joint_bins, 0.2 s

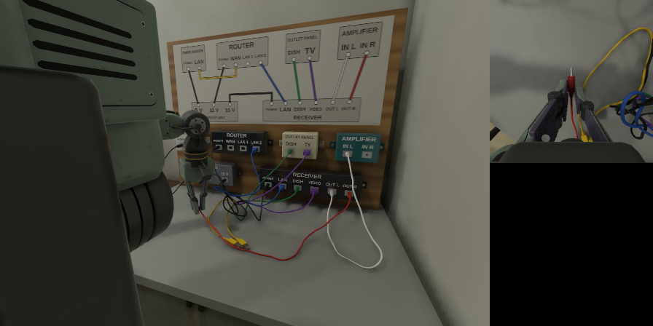R joints -82 98 84 127 -94 -91 -97, 603 133 842, 6 8 -100, 78 -63 0, 11. Torso joints 608. Base. Camera 80 -220 1130, 90 35 -25, 35 -94 -2

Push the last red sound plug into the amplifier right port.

128 137 108 146 108 123 120 12 129 128 128 128
